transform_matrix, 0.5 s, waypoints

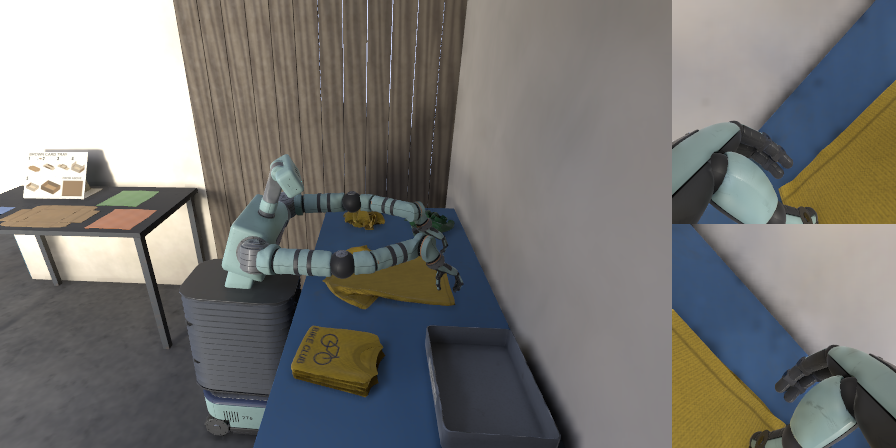R 809 -155 51, 0 0 -100, 100 1 0, 41, tips 13 12 105, 18 66 105, 4 65 105. L 804 117 50, 0 0 -100, -100 0 0, 40, tips 13 -13 104, 18 -66 105, 3 -65 105. Base. Camera 542 -1346 848, -10 90 -42, 99 10 -2
right matrix: -0.011 1.000 0.003 0.809 1.000 0.011 0.003 -0.155 0.002 0.003 -1.000 0.051; gripper: 0.041; thumb: 0.013 0.012 0.105; index: 0.018 0.066 0.105; middle: 0.004 0.065 0.105
left matrix: 0.001 -1.000 0.002 0.804 -1.000 -0.001 0.003 0.117 -0.003 -0.002 -1.000 0.050; gripper: 0.040; thumb: 0.013 -0.013 0.104; index: 0.018 -0.066 0.105; middle: 0.003 -0.065 0.105
base: 0.000 0.000 0.000

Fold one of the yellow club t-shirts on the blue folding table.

right matrix: -0.037 0.999 0.001 0.789 0.999 0.037 0.002 -0.159 0.002 0.001 -1.000 0.057; gripper: 0.027; thumb: 0.013 0.018 0.105; index: 0.018 0.056 0.105; middle: 0.004 0.055 0.105
left matrix: -0.025 -1.000 0.000 0.784 -1.000 0.025 0.004 0.124 -0.004 0.000 -1.000 0.056; gripper: 0.025; thumb: 0.013 -0.023 0.104; index: 0.018 -0.056 0.105; middle: 0.003 -0.055 0.105
